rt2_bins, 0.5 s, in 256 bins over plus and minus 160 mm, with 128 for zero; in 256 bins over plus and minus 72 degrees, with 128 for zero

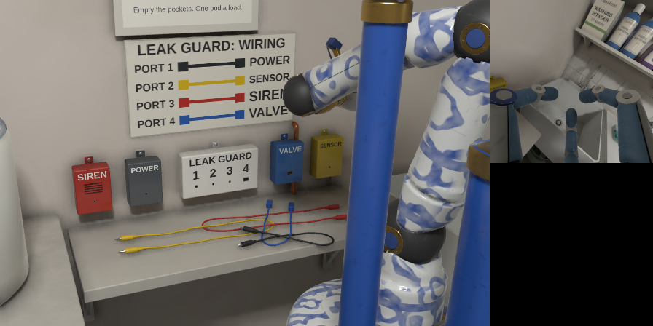R 359 -93 365, 49 -87 -7, -87 -49 -3, 32, tips 0 -30 133, 18 11 133, -18 11 133. Camera -657 500 613, 90 -27 -35, -29 -96 1

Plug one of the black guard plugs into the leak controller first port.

0 128 128 128 128 128 128 221 128 135 128 126 127 128 130 127 128
